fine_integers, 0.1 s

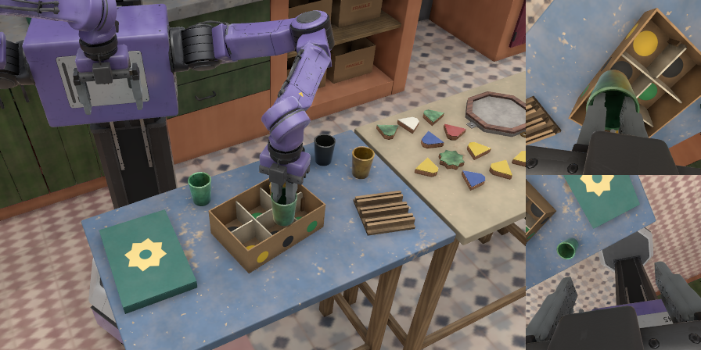R 356 50 346, 0 0 -100, 0 -100 0, 94. L 494 386 160, 0 0 -100, -54 -84 0, 20. Base. Camera 1323 226 1010, -72 10 -68, 14 99 -1
35564,4964,34603,-31395,15,0,9400,49439,38616,15996,-30107,8904,-12,2028,0,0,0

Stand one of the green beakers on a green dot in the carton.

35543,4933,34613,-31398,16,-16,9400,45333,42882,15974,-30413,7851,126,2189,-12,0,5
